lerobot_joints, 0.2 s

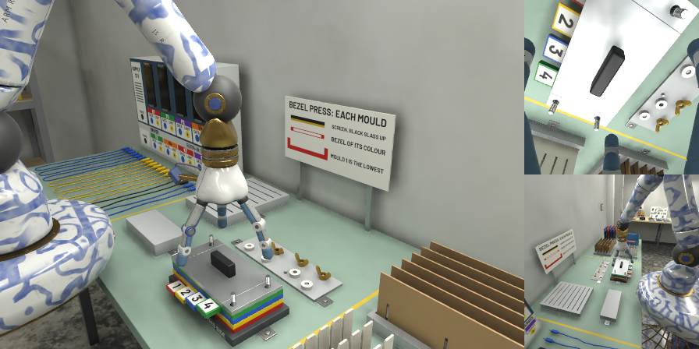R joints 21 22 -9 125 5 34 -38, 374 -178 113, -2 0 -100, 100 7 -2, 142, tips 0 -82 147, 70 41 147, -71 41 147. Torso joints 574. Base. Camera 96 -732 473, 51 78 -35, 83 -55 -2
{"j1.pos": 21.4, "j2.pos": 21.5, "j3.pos": -8.9, "j4.pos": 125.4, "j5.pos": 5.1, "j6.pos": 34.4, "j7.pos": -38.2, "grip.pos": 100, "thumb_x.pos": 0.0, "thumb_y.pos": -82.2, "thumb_z.pos": 146.9, "index_x.pos": 70.4, "index_y.pos": 40.9, "index_z.pos": 146.9, "middle_x.pos": -70.7, "middle_y.pos": 40.7, "middle_z.pos": 146.7, "t1.pos": 573.8, "forward.pos": 0.0, "left.pos": 0.0, "turn_left.pos": 0.0}

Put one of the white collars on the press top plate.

{"j1.pos": 20.8, "j2.pos": 21.7, "j3.pos": -8.8, "j4.pos": 125.2, "j5.pos": 5.3, "j6.pos": 34.1, "j7.pos": -37.3, "grip.pos": 100, "thumb_x.pos": 0.0, "thumb_y.pos": -78.1, "thumb_z.pos": 146.7, "index_x.pos": 68.7, "index_y.pos": 39.6, "index_z.pos": 146.8, "middle_x.pos": -68.4, "middle_y.pos": 39.4, "middle_z.pos": 146.5, "t1.pos": 573.8, "forward.pos": -0.1, "left.pos": 0.0, "turn_left.pos": 0.0}
